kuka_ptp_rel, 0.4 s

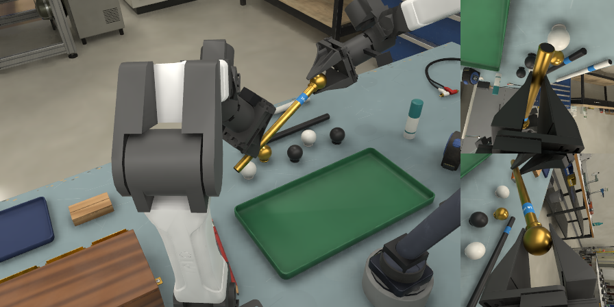R joints 6 3 122 15 25 55, 362 -97 172, 17 93 -33, 27 27 92, 32. L joints 32 -6 122 31 64 -38, 323 78 95, 18 -63 -76, 97 23 5, 15. Camera -239 373 614, 71 -31 -63, -46 -89 -7

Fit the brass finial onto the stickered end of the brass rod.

R: PTP_REL {A1 0.28, A2 0.09, A3 0.12, A4 -0.77, A5 0.46, A6 0.60}
R: GRIP(21.9)
L: PTP_REL {A1 -0.12, A2 -0.01, A3 0.00, A4 0.23, A5 0.11, A6 0.15}
L: GRIP(4.9)
